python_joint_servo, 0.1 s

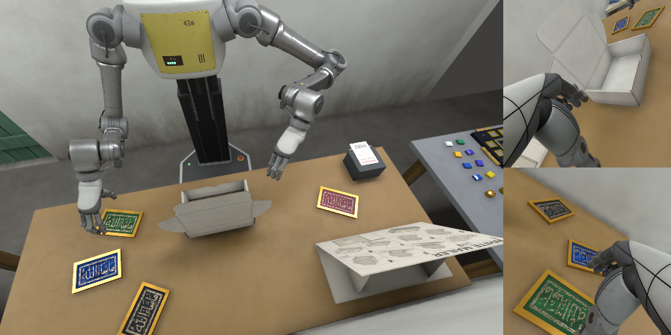R joints 13 19 -9 117 4 -92 29, 590 -318 94, 2 0 -100, 98 -21 2, 104, tips 8 -13 132, 25 115 133, 7 115 134, -11 116 130. L joints 8 63 -15 134 59 -62 9, 509 299 164, 6 -5 -100, -76 65 -8, 104, tips 9 10 133, 25 -112 135, 6 -113 135, -12 -113 132. Torso joints 833. Base. Camera 983 130 877, -55 8 -83, 14 99 0
right.servo_j([0.230, 0.332, -0.152, 2.042, 0.077, -1.602, 0.503])
right.gripper.move(0.104)
right.move_thumb(0.008, -0.013, 0.132)
right.move_index(0.025, 0.115, 0.133)
right.move_middle(0.007, 0.115, 0.134)
right.move_ring(-0.011, 0.116, 0.130)
left.servo_j([0.137, 1.097, -0.266, 2.347, 1.035, -1.090, 0.163])
left.gripper.move(0.104)
left.move_thumb(0.009, 0.010, 0.133)
left.move_index(0.025, -0.112, 0.135)
left.move_middle(0.006, -0.113, 0.135)
left.move_ring(-0.012, -0.113, 0.132)
torso.move(0.833)
base.move(0.000, 0.000, 0.000)

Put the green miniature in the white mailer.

right.servo_j([0.202, 0.312, -0.171, 1.981, 0.037, -1.522, 0.518])
right.gripper.move(0.103)
right.move_thumb(0.008, -0.008, 0.133)
right.move_index(0.025, 0.112, 0.134)
right.move_middle(0.007, 0.114, 0.134)
right.move_ring(-0.011, 0.114, 0.131)
left.move_thumb(0.008, 0.009, 0.133)
left.move_index(0.025, -0.113, 0.135)
left.move_middle(0.007, -0.112, 0.135)
left.move_ring(-0.012, -0.113, 0.131)
